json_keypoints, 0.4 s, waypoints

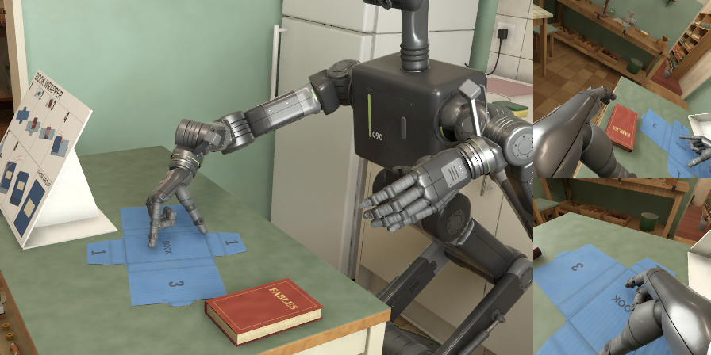R 648 -12 24, -4 50 -87, 100 7 0, 72, tips 15 -12 123, 15 106 124, 6 43 75, -10 40 66, -21 39 60. L 460 343 220, 38 -78 -50, -87 -48 9, 96, tips 15 28 113, 21 -123 113, 4 -124 114, -13 -125 109, -28 -118 91. Base. Camera 1144 1033 589, -52 -78 -35, -84 54 5
{"right": {"points": [652.1, -72.4, 127.7, 601.8, -15.7, 24.0, 693.2, -9.1, 23.7], "thumb": [15.1, -12.3, 123.0], "index": [15.5, 105.5, 123.8], "middle": [6.3, 43.3, 74.7], "ring": [-10.3, 40.4, 66.1], "little": [-21.1, 38.8, 59.6]}, "left": {"points": [414.1, 436.6, 279.3, 409.3, 314.9, 225.1, 510.2, 371.0, 214.3], "thumb": [14.9, 28.2, 113.5], "index": [20.9, -122.7, 113.1], "middle": [3.8, -124.2, 113.7], "ring": [-12.6, -124.9, 109.2], "little": [-28.5, -118.2, 91.1]}, "base": [0.0, 0.0, 0.000]}

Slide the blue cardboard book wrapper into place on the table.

{"right": {"points": [652.1, -72.5, 116.3, 602.1, -15.8, 12.5, 693.2, -9.4, 12.3], "thumb": [14.9, -12.0, 123.1], "index": [15.7, 105.6, 124.2], "middle": [6.3, 43.3, 74.6], "ring": [-10.4, 40.5, 66.1], "little": [-20.7, 38.7, 59.4]}, "left": {"points": [460.1, 427.9, 288.1, 419.9, 322.2, 217.5, 532.3, 349.4, 208.1], "thumb": [14.8, 30.6, 112.2], "index": [20.9, -123.4, 112.9], "middle": [3.8, -123.8, 114.0], "ring": [-12.7, -125.7, 108.5], "little": [-28.8, -120.4, 88.6]}}
